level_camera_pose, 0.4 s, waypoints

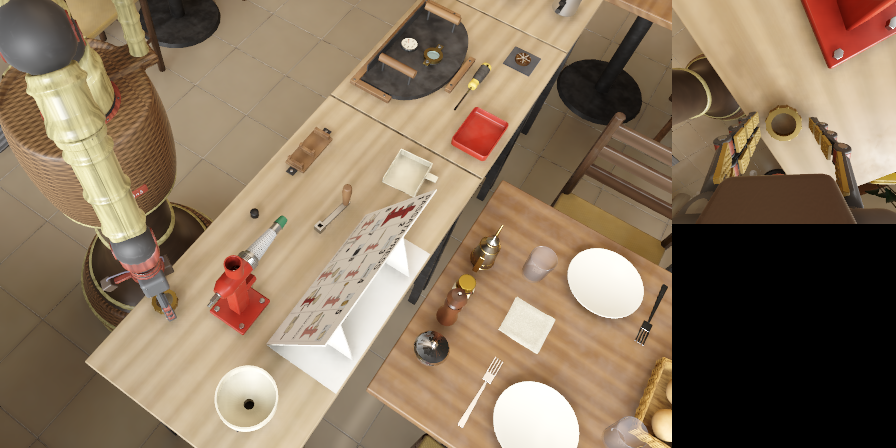R -329 1301 523, 1 100 0, 49 0 -87, 80. Base. Camera 1328, 5 87 49, 100 -5 0
R418825381501600500549500413080 B500500500

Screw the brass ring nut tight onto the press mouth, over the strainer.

R418825381500600500549500413044
